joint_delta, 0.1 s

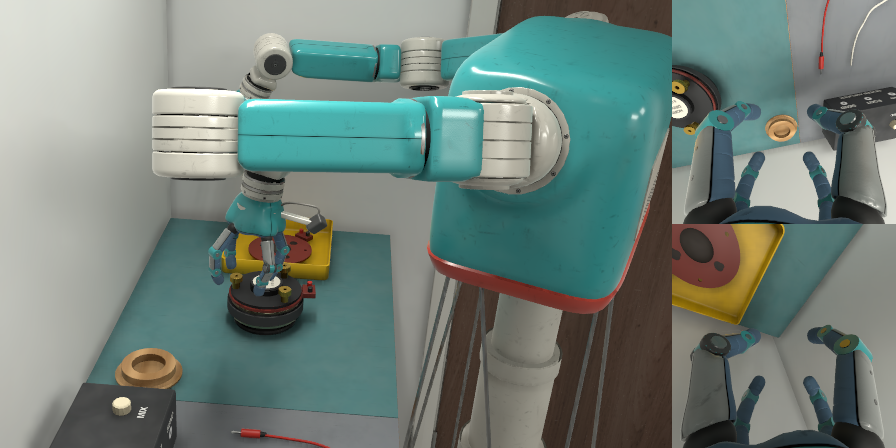R joints 67 27 -52 59 56 -71 28, 662 -157 212, 40 11 -91, 89 18 42, 70, tips 0 -41 123, 42 0 123, 0 42 123, -41 0 123. L joints 79 57 -90 123 -105 80 -126, 377 228 200, 9 15 -98, -86 50 -1, 70, tips 0 42 123, 41 0 123, 0 -42 123, -41 0 123. Torso joints 615. Base. Camera -169 1128 801, 37 -82 -44, -90 -44 7

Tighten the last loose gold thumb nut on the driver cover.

R500500500500500500500499t500500500i500500500m500500500r500500500 L483585487565450519591501t500500499i500500500m500500500r500500500 B500500500
